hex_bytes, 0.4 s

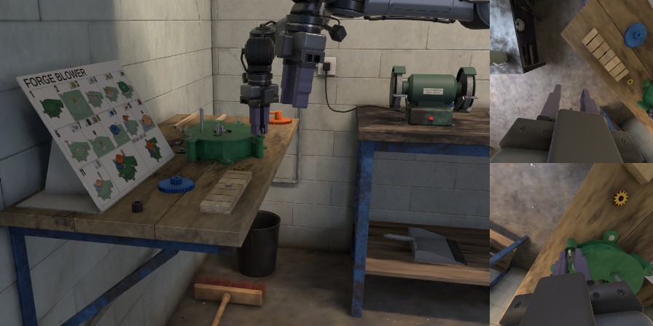R 38 287 1274, 0 100 0, -84 0 -55, 17. L 93 145 898, -11 99 -5, -38 0 92, 39. Base. Camera 1217, 0 29 96, 100 0 0

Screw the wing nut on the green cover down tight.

80A80080080080080093D800800800800800800958800800800
